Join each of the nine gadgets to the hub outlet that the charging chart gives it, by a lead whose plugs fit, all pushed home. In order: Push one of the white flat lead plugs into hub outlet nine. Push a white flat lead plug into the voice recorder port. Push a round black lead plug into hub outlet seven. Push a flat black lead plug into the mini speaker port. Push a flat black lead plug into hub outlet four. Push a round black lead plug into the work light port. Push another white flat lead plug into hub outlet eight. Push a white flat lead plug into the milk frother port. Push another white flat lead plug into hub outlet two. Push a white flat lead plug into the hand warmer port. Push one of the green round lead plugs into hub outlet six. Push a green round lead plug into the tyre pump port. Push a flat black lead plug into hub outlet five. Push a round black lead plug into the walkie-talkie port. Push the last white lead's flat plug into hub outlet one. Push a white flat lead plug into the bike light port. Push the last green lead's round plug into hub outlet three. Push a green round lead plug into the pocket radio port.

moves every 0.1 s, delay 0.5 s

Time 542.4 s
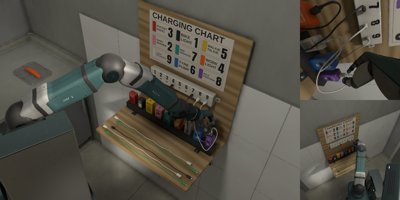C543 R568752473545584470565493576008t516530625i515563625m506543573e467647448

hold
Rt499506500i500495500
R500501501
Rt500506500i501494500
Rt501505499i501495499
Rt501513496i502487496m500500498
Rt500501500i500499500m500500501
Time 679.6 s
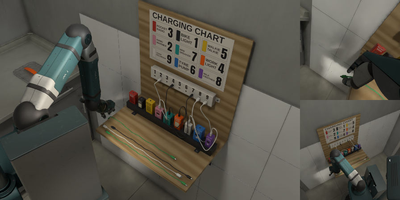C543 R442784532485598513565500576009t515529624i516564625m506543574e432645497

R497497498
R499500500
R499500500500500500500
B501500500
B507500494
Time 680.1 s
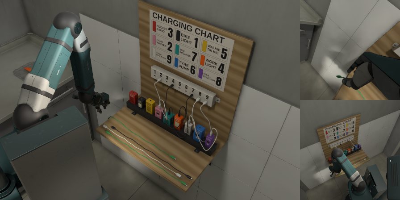C543 R439769526496600507549496587010t515529624i515564625m506544574e427630488

B519500484
B533499471
R500501502 B546498459
B555497452
B560497448
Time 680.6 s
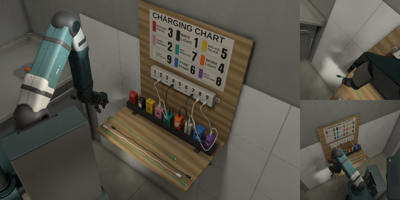C543 R438768525497600506547495588010t515529624i515564625m506544574e426629488

B562497447
B562497448
B557497452
B549498459
B539498469
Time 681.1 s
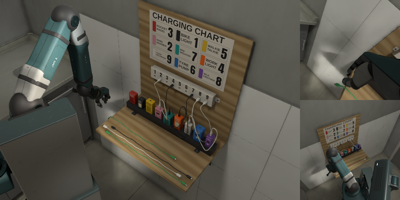C543 R439768537498600507556495582010t515529624i515564625m506544574e423629501

B526499480
R500500499 B512499492
R500499499
R500499499
hold
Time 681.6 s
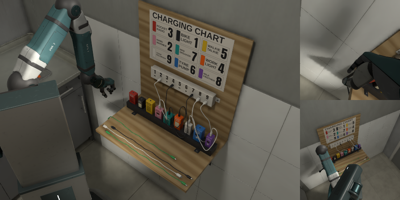C543 R444768556499600507570496571010t515529624i515564625m506544574e422629523

hold
hold
hold
R499504492
R498509484498501500500
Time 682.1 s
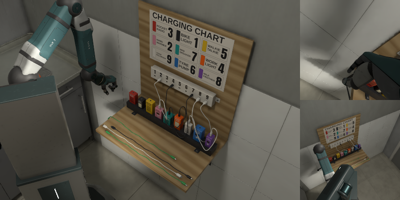C543 R445768559500600507573496568010t515529624i515564625m506544574e422629528

R498514474497502499500
R498517467497502499500
R498519464496503499500
R498520464496503499500
R498522468497503499500
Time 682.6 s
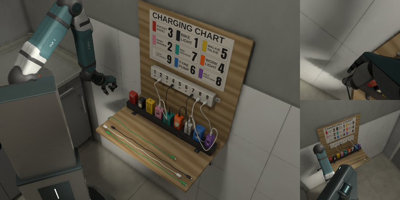C543 R445768559500600507573496568010t515529624i515564625m506544574e422629528

R498522474497503500500
R499522484498502500500
R500521493
R501517498
R501512499
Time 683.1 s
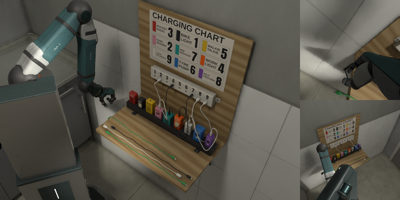C543 R444777542501600501576498565010t515529624i515564625m506544574e432637527

R500506499
R500502500
hold
hold
R501504500
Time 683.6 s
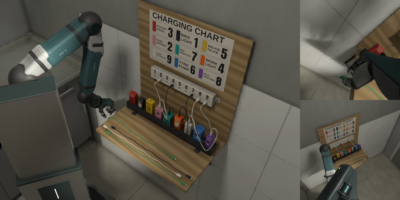C543 R443788535502600498578500563010t515529624i515564625m506544574e439650527

R502508499499499499500
R503510499498498499500
R503509499
R502506499499499499500
hold
hold
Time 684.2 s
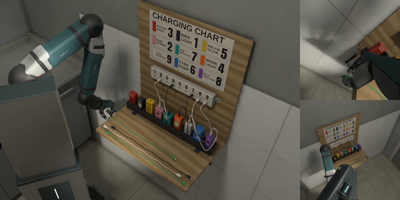C543 R443791535502600498578500563010t515529624i515564625m506544574e440652528

hold
Rt500504500i500496500
hold
Rt500504500
Rt500504500i501496500
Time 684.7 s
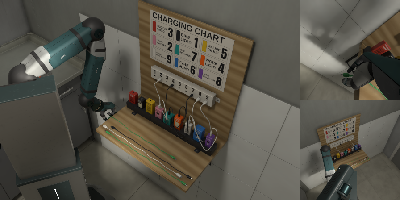C543 R444794534504600496576500565010t515529624i515564625m506544574e442656528

hold
Rt500504500i501496500
Rt500502500i500496500
Rt500503499i500497499
Rt501508498i501493498m500500498
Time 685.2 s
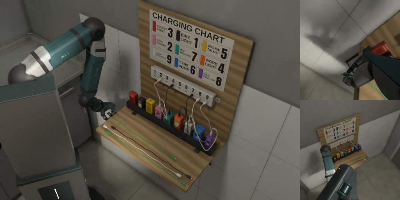C543 R444794534504600496575500566004t515533624i516561625m506543574e442656528

Rt501512496i502489496m500500497
hold
Rm501500497
Rm501500497
Rm501500497
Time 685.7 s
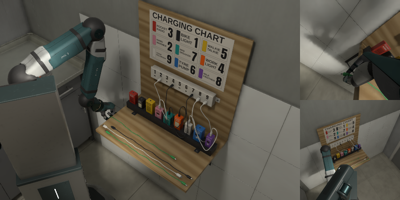C543 R444794534504600496575500566000t515535624i516557625m506543574e442656528

hold
Rm500500497
hold
hold
Rm501500497
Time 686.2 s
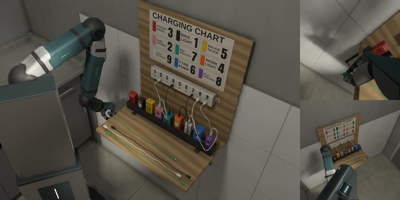C543 R445794534504600496575500566000t515537624i517557625m506544570e442656528

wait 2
Rt501507498i501493498m500500499
Rt500502499i500498499m500500501
Rt500499500i500501500
Rt500497500i500503500
Rt500495500i499506500m500500501
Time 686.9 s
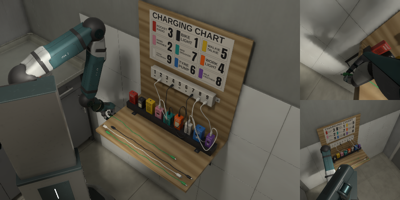C543 R445794534504600496576500565000t515537624i517557625m506544565e442656528

Rt501492500i499508500m500501504
Rt501495500i499506500m500500505
Rm500500507
Rm500501507
Rm500502507
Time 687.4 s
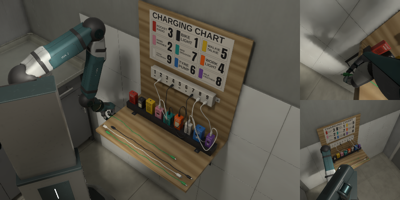C543 R445794534504600496576500565003t514534624i517559625m506544565e442656528

Rm500501507
Rm500501506
hold
Rm500502504
hold
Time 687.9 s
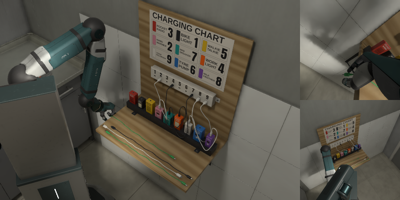C543 R444794534504600496576500565012t515528624i516566625m506543572e442656528

hold
hold
hold
Rm501502501
hold
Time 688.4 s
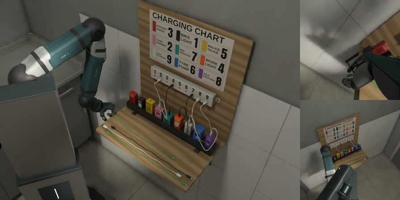C543 R444794534504600496575500566011t515528624i516566625m506542577e442657528

R502498503501501501500m501502500
R503496503m500502499
R503496503
R502497502m500502499
Rm500502499
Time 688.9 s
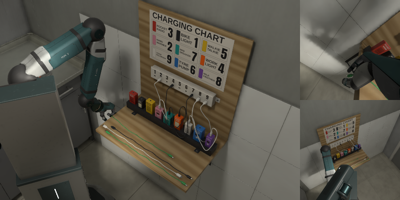C543 R444794534504600496575500566012t515528624i516566625m506543577e442657528

hold
hold
Rt500501500i500498500m500500501
Rt500504500i500495500m500499501
hold
